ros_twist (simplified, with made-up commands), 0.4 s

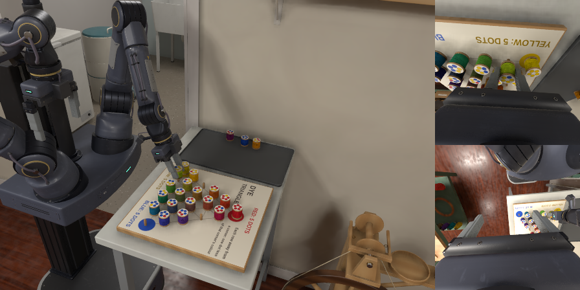R 220 -240 371, 0 0 -100, 0 100 0, 110. L 387 52 66, 39 -1 -92, 3 100 0, 32. Base. Camera 813 -786 791, -27 79 -55, 94 35 4

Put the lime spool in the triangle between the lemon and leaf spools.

right_twist: {linear: {x: 0.000, y: 0.000, z: 0.000}, angular: {x: 0.00, y: 0.00, z: 0.00}}
right_gripper: {position: 0.110}
left_twist: {linear: {x: 0.000, y: 0.001, z: -0.042}, angular: {x: 0.00, y: 0.01, z: 0.00}}
left_gripper: {position: 0.046}
cmd_vel: {linear: {x: 0.000, y: 0.000}, angular: {z: 0.000}}
